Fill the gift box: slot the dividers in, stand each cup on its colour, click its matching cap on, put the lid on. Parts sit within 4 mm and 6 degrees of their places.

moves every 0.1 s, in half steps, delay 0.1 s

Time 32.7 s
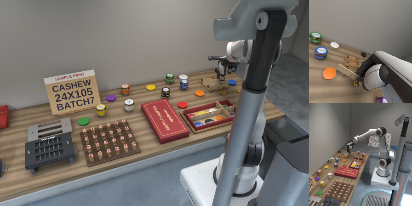C538 R595702566500600504516496599000t521557676i533575678m509576677r486559581l469559573e585592439

R486500450499530496500
R485500446499532498500
R483500436499536498500
R482500426499544496500
R479498418499548496500
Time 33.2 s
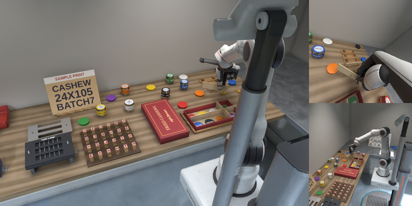C538 R591702551502600503545496589000t521557676i533575678m509576677r486560579l469559572e581589427

R477500413499550496500
R474500405497554497500
R473502401497554497500
R474506403495548498500
R476510404495544498500
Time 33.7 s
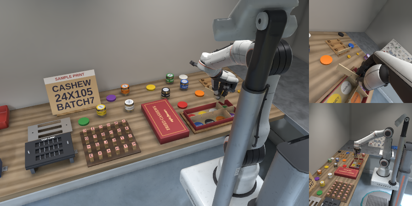C538 R585702527506600503582494557000t521557676i533575678m509576677r486560579l469559572e581588415

R480518422496532499500
R487526445494518500500
R494522470494508500500
hold
R501502497
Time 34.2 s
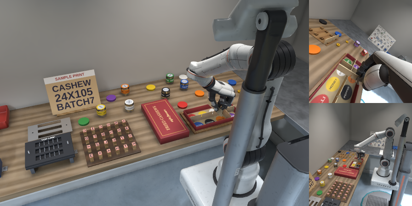C538 R581706509507600500593493536000t521557676i533575678m509576677r486560579l469559572e581588413

hold
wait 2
R500500500
hold
R501500502
hold
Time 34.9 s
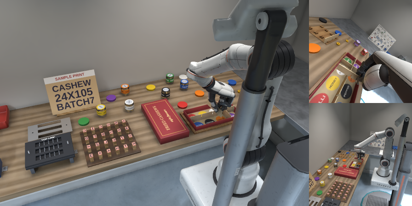C538 R581707508507600499593494536000t521557676i533575678m509576677r486560579l469559572e581588413

hold
hold
R498502501500504500500
R496504501498506501500
R498508501
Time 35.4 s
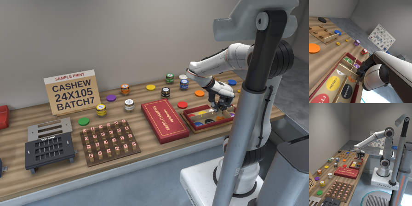C538 R580707509507600498594494534000t521557676i533575678m509576677r486560579l469559572e581588414

R501512497
R501514497
R500512500
R499508504
R498504505
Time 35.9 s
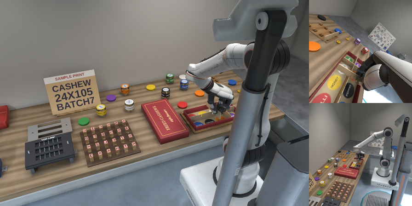C538 R580710509507600498594494533000t521557676i533575678m509576677r486560579l469559572e580588417

R499506503504500501500
R501512497508500504500
R504514494508500504500
R504514492
R501508496503500501500
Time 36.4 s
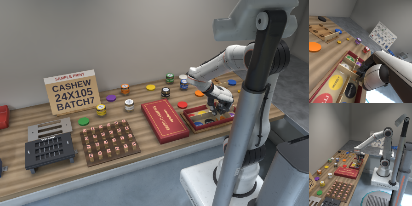C538 R580713509505600502594495533000t521557676i533575678m509576677r486560579l469559572e580588417

hold
hold
R504508499
R504518499m499490496
R502520499
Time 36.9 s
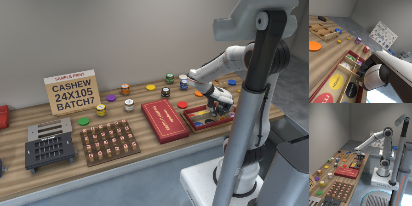C538 R580715509505600503594495533000t521557676i533575678m509576677r486560579l469559572e580588417

R502516499
R502512499502500499500
R500508500
hold
hold
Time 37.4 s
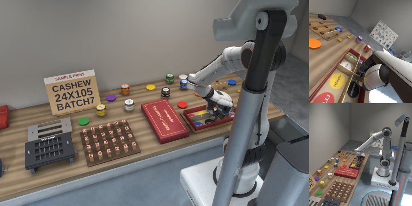C538 R580719509505600504594494533000t521557676i533575678m509576678r486560579l469559572e578588420

Rt502518494i498490496m499492496
Rt501506498i499496499m500497499
Rt500499500i500501500m500501500
Rt500499500i500501500
Rt500499500i500502500m500502500
Rt500498500i500502500m500502500
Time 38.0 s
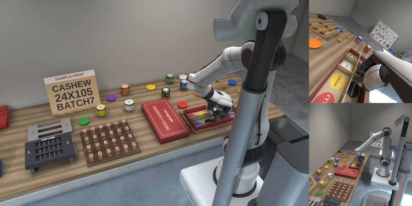C538 R580719509505600504594494533001t521555677i534576678m509577678r486560579l469559572e578588420

R502498499t500495500i500508500m500507500r500499502l500499502
R502490499t501493500r500496504
R502468499500498500500t501496500i500505500r500498508l501497507
R501448504500492500500r500499506l501499504
R506434523498476501500r500500504l502497505
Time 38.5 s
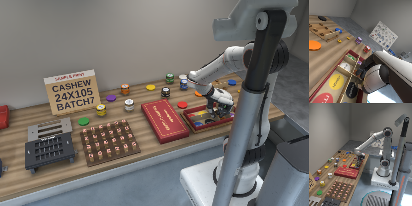C538 R580714509505600504594494534014t521549677i534584678m509584678r486557586l469557577e579588418

R515434548498460501500r500500503l501498504
R522460573498450501500r500500503l501498504
R527488588498446501500r500500503
R529502592501446502500r500500503l500501502
R525504587501446502500r500500503
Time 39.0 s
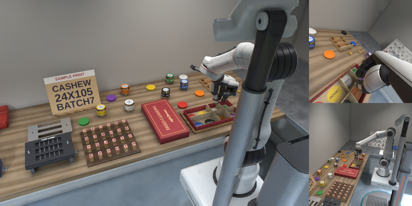C538 R585704526502600502572497570014t522549677i534584678m509584678r486557591l470554583e582588411

R525504580501448502500l500501502
R523504575503452501500
R520502563503458501500
R517500553503464501500
R514500546504472501500
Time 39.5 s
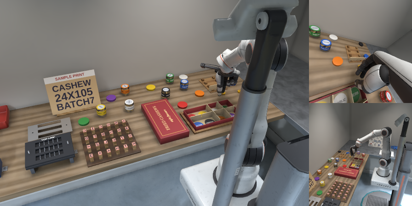C538 R591705547500600501534499594014t522549677i534584678m509584678r486557593l470555585e582588423

R514502540503476501500
R513502536503476501500
R514502538503476501500
R514502538501476502500
R514504540501476502500
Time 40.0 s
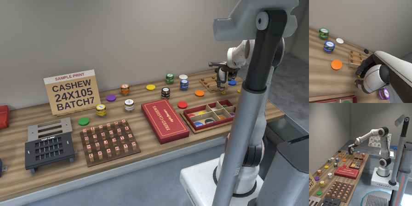C538 R595705558500600501510499600014t522549677i534584678m509584678r486557593l470555585e584590433

R516504545501472502500
R521504552500470500500
R527504565500464500500
R536508576501458502500
R535512573501464502500
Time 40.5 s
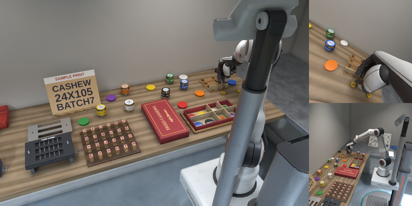C538 R601706573501600500479500598014t522549677i534584678m509584678r486557593l470555585e590596449

R528512560501476502500
R515508535501490502500
hold
R499500498503500501500
hold
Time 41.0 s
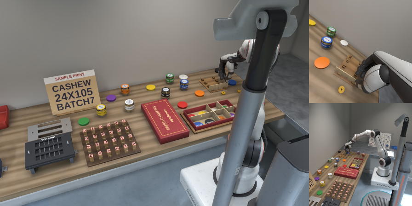C538 R606709585500600499464500593014t522549677i534584678m509585678r486557593l470555585e597605464

hold
hold
R499498498
hold
R499496496
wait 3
R499518498
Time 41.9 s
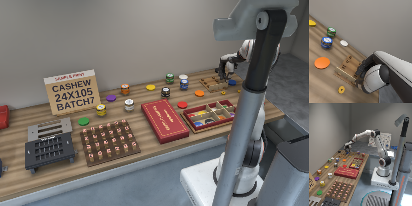C538 R606709584500600500464500593014t522549677i534584678m509585678r486557593l470555585e597605463

R497538497
R497546497
R499538498
R499522498502500499500
hold
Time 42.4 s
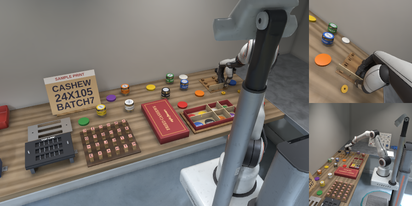C538 R606718584500600500464500593014t522549677i534584678m509585678r486557593l470555585e597607466

hold
hold
Rt500503500i500496500m500496500
Rt500505500i500494500m500494500
Ri500494499m500494499
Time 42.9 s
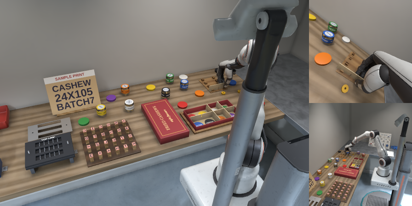C538 R606718585500600501464499593011t522550677i534582678m509582678r486557593l470555585e597607466

Rt500504500i500494499m500494499
Rt500504500i500495500m500494500
Rt499504500i500496500
Rt500504498i499499499m500499499
R499496496t501514495i498495497m500496496r500500497l500501497
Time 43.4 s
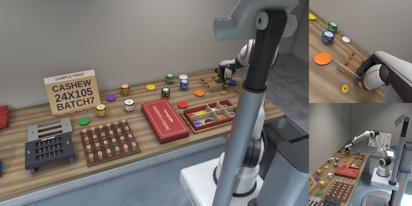C538 R606718585500600501464499593000t522554677i534575678m509575679r486557593l470555585e597607466

R497472491500502500500t502522491i497491496m499491494r500500496l501501496
R491444482500506500500t502523491i498489495m499490494r500500496
R479432454502522499500m499489495r500500496l501501496
R467440431502536499500r500500496
R462460429501536497500i497489496r500500496l501501497
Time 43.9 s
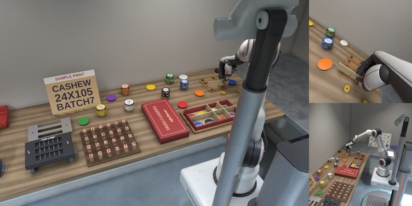C538 R603708578500600502476498597000t522557676i534575677m509576677r486557588l470557579e594601458

R466482436499532498500r499501496l500501497
R471494442497530499500
R475496449499528498500r500501496l500501497
R477498455499526498500
R479498459499524498500r500501497l500501497
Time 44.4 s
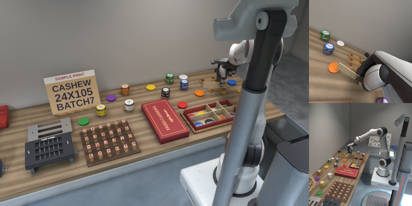C538 R595703562501600503506497600000t522557676i533575678m509575677r486558582l469559575e586591438

R479498459499522498500
R479498459497524499500r499502498
R478498457499526498500
R476496458499526498500
R474498450499530498500
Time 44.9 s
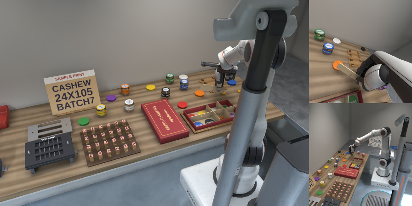C538 R589703550502600503529496596000t522557676i533575678m509575677r486560580l469559572e582589427

R468498439499538498500
R462496429499546498500
R458496418499552496500
R454496408499554496500
R451496405497554497500
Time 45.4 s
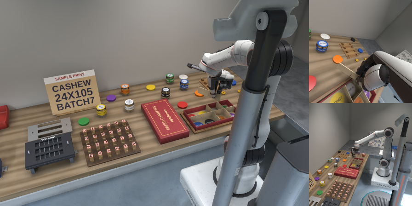C538 R579702531505600503565494575000t522557676i533575678m509575677r486560579l469559572e581588415

R448498404495554498500
R448506404496550499500
R452514409494542500500
R466526429492528501500
R477532455492516501500
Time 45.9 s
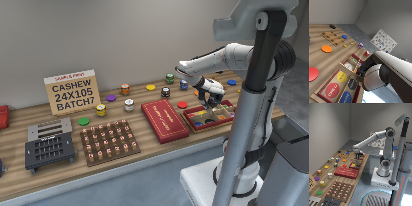C538 R567703506508600502592492539000t522557676i533575678m509575677r486560579l469559572e581588413

R490522478
R497508492496502501500
hold
R499500498496500501500
hold
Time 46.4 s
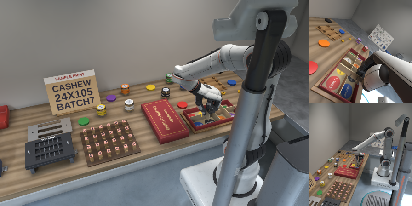C538 R565707502508600499593493535000t522557676i533575678m509575677r486560579l469559572e580588415

hold
Rt503521492m499489494r500501500
hold
R503500501
hold
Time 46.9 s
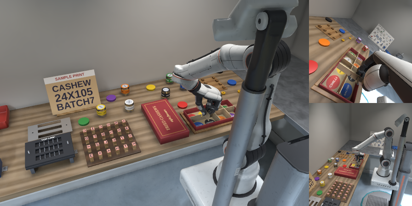C538 R564707502507600498593494535000t522557676i533575678m509575677r486561580l469559572e579588416

R501500502
hold
hold
hold
R502502499500498500500
R503504501500496500500
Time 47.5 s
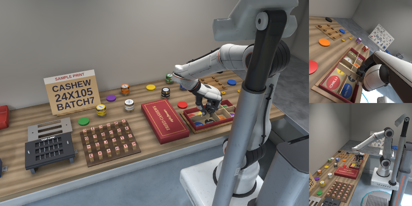C538 R564707502507600498593494535000t522557676i533575678m509575677r486561580l469559572e579588416

R503508501
R502512499
R502514499
R502512499
R501508502
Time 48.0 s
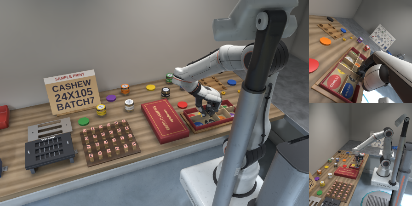C538 R565710502507600498593494537000t522557676i533575678m509575677r486561580l469559572e579588417

R498504505501500502500
R499506503505500502500
R501510497508500504500
R502514495507500502500
R504514494505500502500
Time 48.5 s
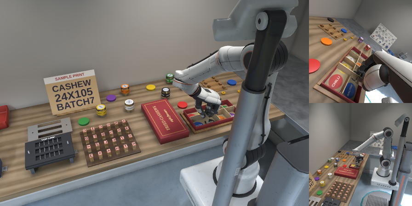C538 R564713503506600502593494536000t522557676i533575678m509575677r486561580l469559572e578588417

R503510497
hold
hold
hold
R500508500500498500500
R500518500
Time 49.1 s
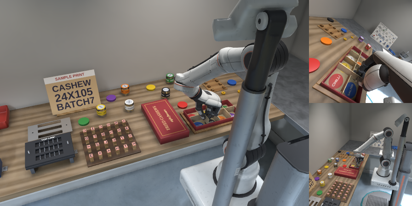C538 R565714502505600503593494536000t522557676i533575678m509575677r486561580l469559572e578588417

R502520499
R502514499
R500510500
R500508500
hold
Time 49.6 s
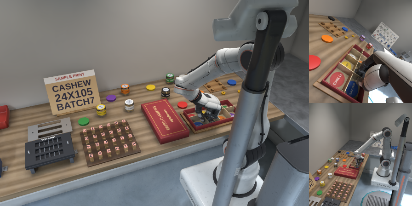C538 R565719502505600503593494537000t522557676i533575678m509575677r486561580l469559572e577588420

hold
Rt502515495i498491497m499492496
Rt501505499i499497499m500497499
Rt500499500i500501500m500501500
Rt500499500i500502500
Rt500499500i500502500m500502500
